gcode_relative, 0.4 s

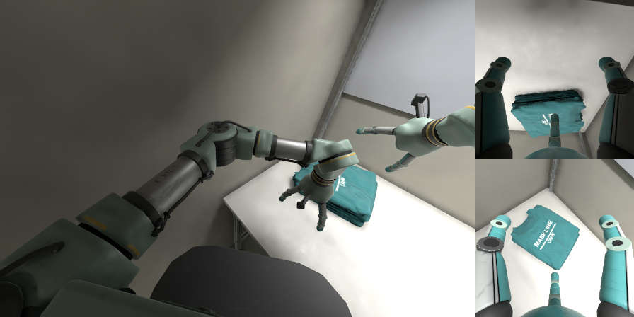R 572 -369 395, 70 -8 -71, -29 -94 -18, 142, tips 0 -82 147, 71 41 147, -71 41 147. L 429 -167 206, 5 -2 -100, 10 99 -2, 142, tips 0 81 146, 70 -41 147, -71 -41 147. Base. Camera 107 12 702, 70 14 -70, 19 -98 0

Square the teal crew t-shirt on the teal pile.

M2
